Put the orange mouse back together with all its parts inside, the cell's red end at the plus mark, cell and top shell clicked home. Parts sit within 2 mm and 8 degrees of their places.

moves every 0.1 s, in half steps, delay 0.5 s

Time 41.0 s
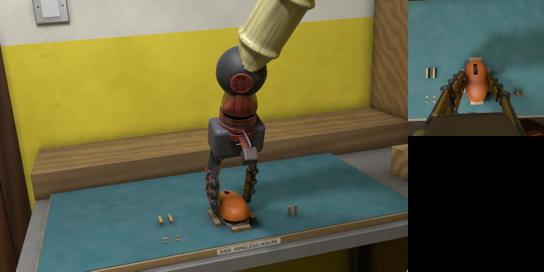C517 R507592454491593535597500525056e573451390

hold
hold
hold
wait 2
R504502499
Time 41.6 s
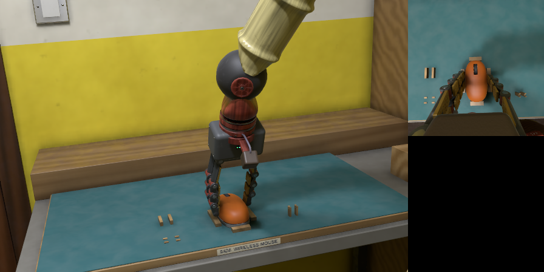C517 R507593454491593535597500525056e573451390

R504506499
R504512499
R504518499
R504522499
R504524499
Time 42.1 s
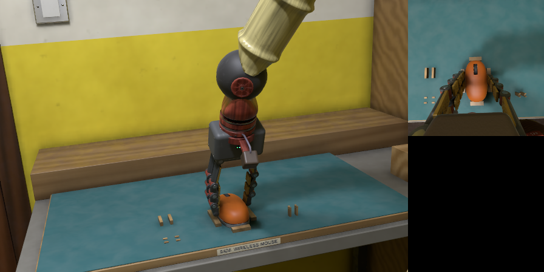C517 R507593454491593535597500525056e573451390

R504524499
hold
R504524499
hold
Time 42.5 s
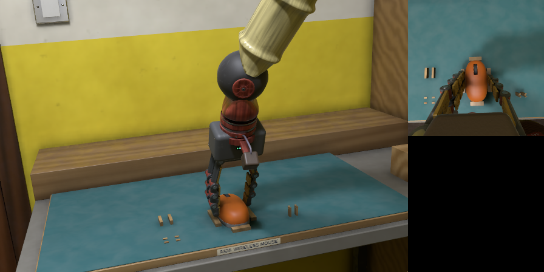C517 R507594454490593536597500525056e572452391

R504522499
R504516499
R504508499
R504500499
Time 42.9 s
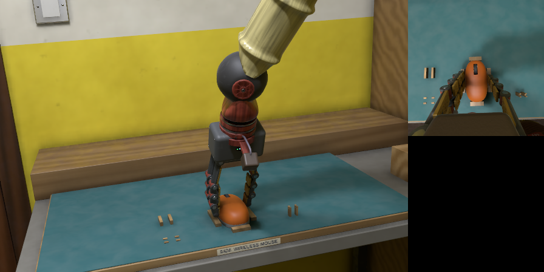C517 R507594454491593536597500525056e572452391

R504492499
hold
hold
hold
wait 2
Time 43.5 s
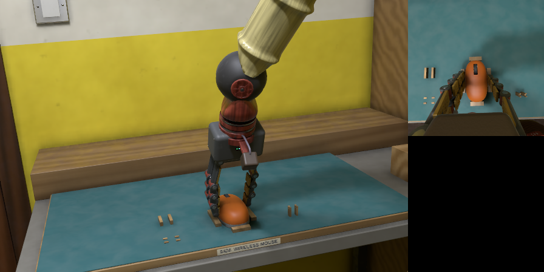C517 R507593454491593535597500525056e573451390

R502498499
R502502499500500500522
hold
hold
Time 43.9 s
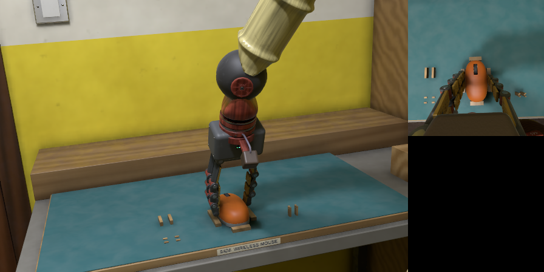C517 R508593454491593535597500525056e573451390

hold
hold
hold
hold
hold
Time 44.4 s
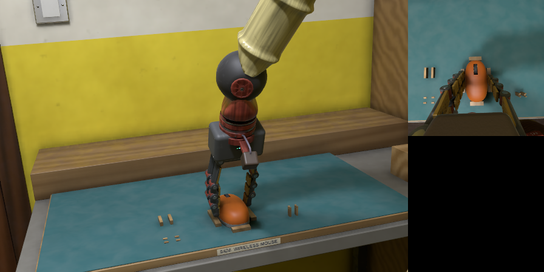C517 R507594454491593535597500525057e573451390

hold
R502488499
R502480499
R504470499
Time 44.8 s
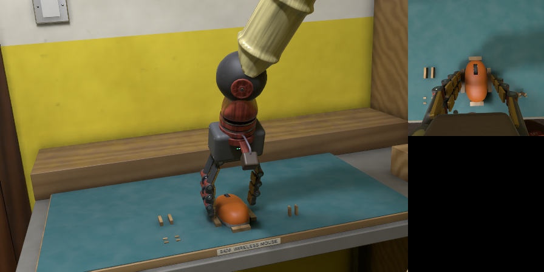C517 R507594454491593535597500525078e573451391

R504462499
R504448499499500503500
R507442496497500505500
R513436494496498508500
R516436490495498510500
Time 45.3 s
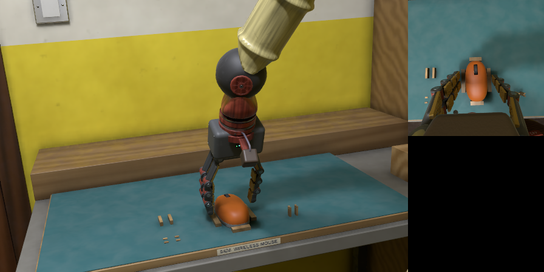C517 R507591454491593535597500525078e575450389

R520438489494498515500
R521444487492496515500
R521454487492496515500
R518464490494498513500
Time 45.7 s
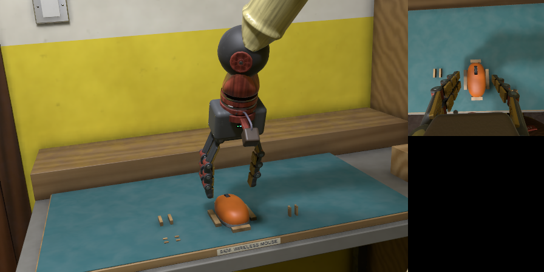C517 R508581453488593534597503525078e583445384

R513476494494500508500
R507482496497500505500
hold
hold
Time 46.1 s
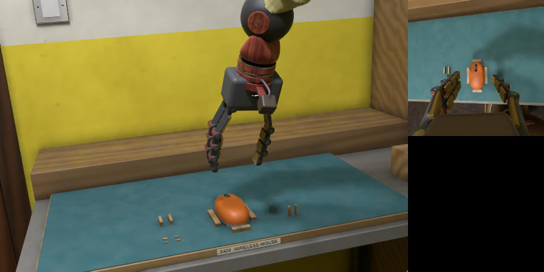C517 R513567450476593528595516528078e595441377

hold
hold
hold
R504496499498500501500
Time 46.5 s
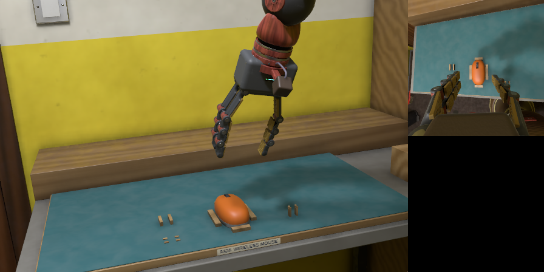C517 R514564449471592526594521528078e598440374

hold
R504498501
hold
hold
hold
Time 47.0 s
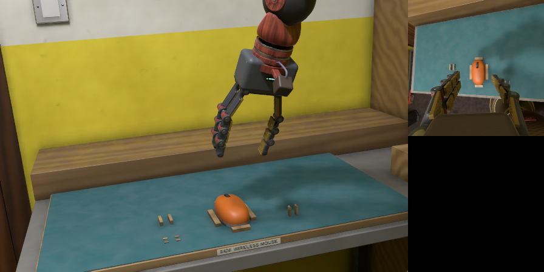C517 R514564449472592526594521528078e598440374

hold
hold
hold
hold
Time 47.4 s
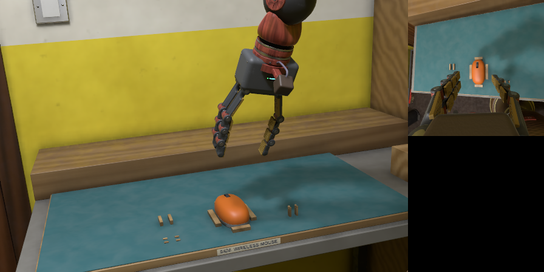C517 R514564450472592525594521528078e598440374

hold
hold
hold
hold
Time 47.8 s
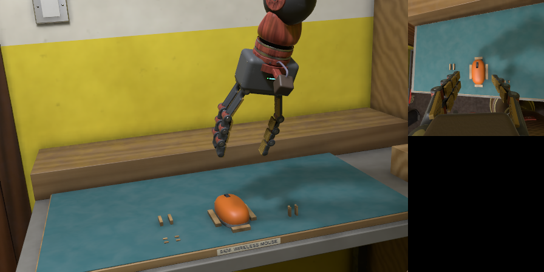C517 R514564450472592525594521528078e598440374

hold
hold
hold
hold
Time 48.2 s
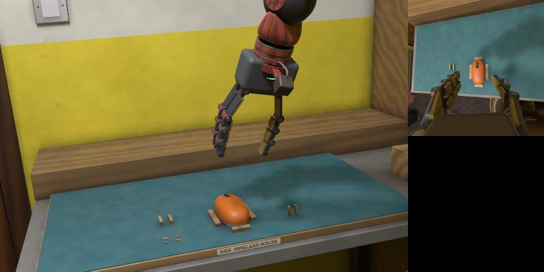C517 R514564450472592525594521528078e598440374

done
